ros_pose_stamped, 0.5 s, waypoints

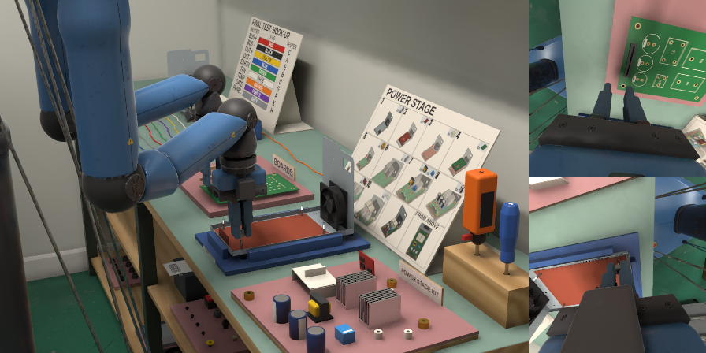R 343 -44 72, 0 -1 -100, -100 0 0, 11. L 382 246 78, 0 -1 -100, 100 3 0, 24. Base. Camera -138 -1462 704, 33 88 -33, 93 -36 -3
right_pose: {position: {x: 0.3433, y: -0.0438, z: 0.0723}, orientation: {x: 0.708, y: -0.707, z: 0.001, w: 0.003}}
right_gripper: {position: 0.0112}
left_pose: {position: {x: 0.3822, y: 0.2461, z: 0.0777}, orientation: {x: 0.697, y: 0.717, z: -0.003, w: 0.004}}
left_gripper: {position: 0.0243}
base: {forward: 0.0000, left: 0.0000, turn_left: 0.000}

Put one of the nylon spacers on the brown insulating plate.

right_pose: {position: {x: 0.3431, y: -0.0428, z: 0.0720}, orientation: {x: 0.707, y: -0.707, z: -0.001, w: 0.001}}
right_gripper: {position: 0.0069}
left_pose: {position: {x: 0.3950, y: 0.2927, z: 0.0596}, orientation: {x: 0.697, y: 0.717, z: 0.001, w: 0.001}}
base: {forward: 0.0001, left: -0.0001, turn_left: 0.000}
